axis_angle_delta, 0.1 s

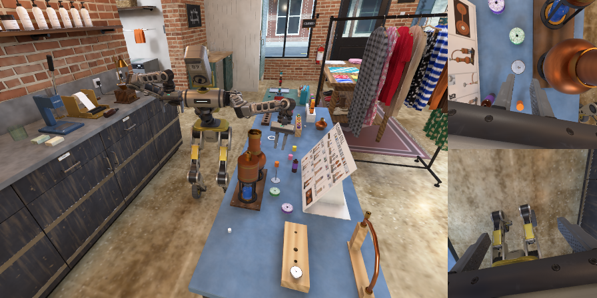R 315 -134 281, 0 0 -100, 0 -100 0, 110. L 562 492 196, 32 -12 -94, -35 -94 0, 26. Base. Camera 1515 379 751, -84 -15 -51, -15 99 -4

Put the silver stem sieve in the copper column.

right position: 0.0 0.0 0.0
left position: -0.1 0.5 -3.1; rotation: 0.16 0.42 -0.90 5.0
